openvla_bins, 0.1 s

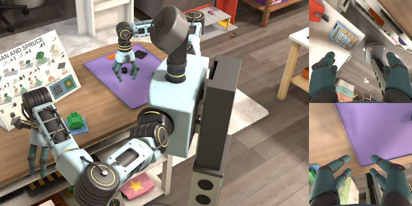R -131 -124 1902, 0 84 55, 94 -18 29, 46, tips 19 -31 131, 19 31 131, -19 30 131, -19 -31 131. L -329 166 1277, -3 78 63, 27 -60 75, 112, tips 19 66 131, 19 -66 131, -19 -66 131, -19 66 131. Base. Camera 1231, 3 -78 -63

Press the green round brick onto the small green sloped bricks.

142 120 141 131 127 130 106 128 128 128 128 128 128 128 128 128 128 128 128 128 128 128 128 128 128 255 128 128 128 128 128 128 128 128 128 128 128 128 128 128 128
